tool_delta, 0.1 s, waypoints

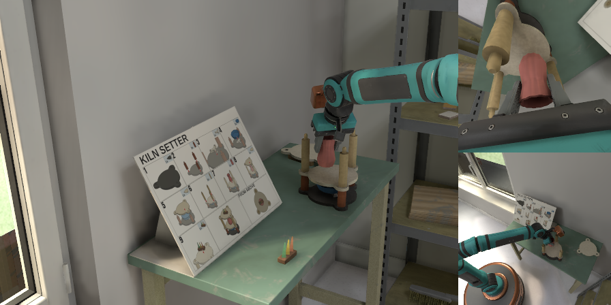R 261 626 1583, -10 89 45, -98 0 -22, 45. Camera 789, -1 37 93, 100 3 0

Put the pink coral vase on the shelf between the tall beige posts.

R493476512503498505490
